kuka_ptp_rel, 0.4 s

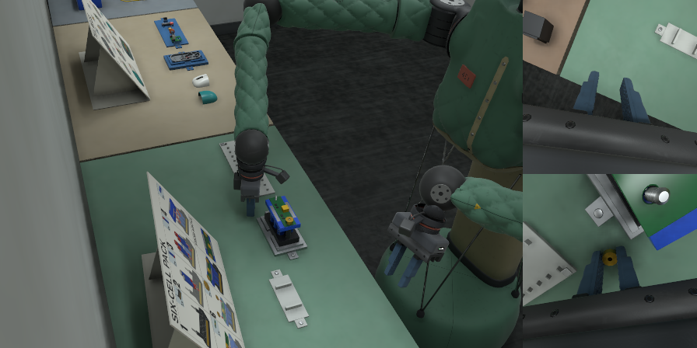R joints 96 31 -110 97 -87 72 -86, 802 -81 797, 0 0 -100, 50 86 0, 19. L joints 85 71 -81 125 68 -85 -122, 702 386 960, 41 10 -91, 8 -99 -7, 30. Torso joints 577. Base. Camera 1331 958 1886, -36 -68 -64, -89 46 2

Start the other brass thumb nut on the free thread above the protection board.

R: PTP_REL {A1 2.94, A2 0.39, A3 0.70, A4 1.00, A5 2.51, A6 2.04, A7 -1.10}
R: GRIP(0.2)
L: PTP_REL {A1 0.13, A2 0.03, A3 0.08, A4 0.04, A5 0.14, A6 -0.11, A7 -0.04}
SET_torso({t1 -1.7})
